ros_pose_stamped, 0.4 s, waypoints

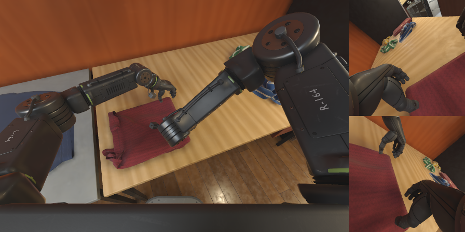R 405 -32 841, 0 0 -100, 88 -47 0, 49, tips 12 8 105, 18 70 105, 3 70 106, -11 71 102, -23 72 92. L 585 35 838, 0 -1 -100, -50 87 0, 49, tips 13 -8 105, 18 -70 106, 3 -71 105, -11 -71 102, -24 -73 92. Base. Head 0 56. Camera 126 1 1371, 55 0 -83, 0 -100 0
right_pose: {position: {x: 0.4048, y: -0.0325, z: 0.8409}, orientation: {x: -0.858, y: -0.513, z: 0.000, w: 0.002}}
right_gripper: {position: 0.0492}
right_thumb: {thumb_x: 0.0122, thumb_y: 0.0084, thumb_z: 0.1045}
right_index: {index_x: 0.0181, index_y: 0.0700, index_z: 0.1051}
right_middle: {middle_x: 0.0029, middle_y: 0.0704, middle_z: 0.1055}
right_ring: {ring_x: -0.0109, ring_y: 0.0706, ring_z: 0.1020}
right_little: {little_x: -0.0232, little_y: 0.0724, little_z: 0.0920}
left_pose: {position: {x: 0.5849, y: 0.0351, z: 0.8378}, orientation: {x: 0.259, y: -0.966, z: 0.003, w: 0.002}}
left_gripper: {position: 0.0494}
left_thumb: {thumb_x: 0.0126, thumb_y: -0.0083, thumb_z: 0.1046}
left_index: {index_x: 0.0179, index_y: -0.0700, index_z: 0.1056}
left_middle: {middle_x: 0.0030, middle_y: -0.0706, middle_z: 0.1053}
left_ring: {ring_x: -0.0105, ring_y: -0.0708, ring_z: 0.1025}
left_little: {little_x: -0.0236, little_y: -0.0727, little_z: 0.0921}
base: {forward: 0.0000, left: 0.0000, turn_left: 0.000}
head: {pan: 0.001, tilt: 0.979}

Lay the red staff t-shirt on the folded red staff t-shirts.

right_pose: {position: {x: 0.4026, y: -0.0366, z: 0.8032}, orientation: {x: -0.859, y: -0.512, z: 0.000, w: 0.002}}
right_gripper: {position: 0.0485}
right_thumb: {thumb_x: 0.0123, thumb_y: 0.0089, thumb_z: 0.1045}
right_index: {index_x: 0.0181, index_y: 0.0702, index_z: 0.1051}
right_middle: {middle_x: 0.0030, middle_y: 0.0699, middle_z: 0.1056}
right_ring: {ring_x: -0.0108, ring_y: 0.0700, ring_z: 0.1020}
right_little: {little_x: -0.0231, little_y: 0.0724, little_z: 0.0920}
left_pose: {position: {x: 0.5848, y: 0.0345, z: 0.8032}, orientation: {x: 0.258, y: -0.966, z: 0.003, w: 0.002}}
left_gripper: {position: 0.0487}
left_thumb: {thumb_x: 0.0128, thumb_y: -0.0088, thumb_z: 0.1046}
left_index: {index_x: 0.0178, index_y: -0.0694, index_z: 0.1056}
left_middle: {middle_x: 0.0030, middle_y: -0.0708, middle_z: 0.1053}
left_ring: {ring_x: -0.0105, ring_y: -0.0705, ring_z: 0.1025}
left_little: {little_x: -0.0235, little_y: -0.0726, little_z: 0.0921}
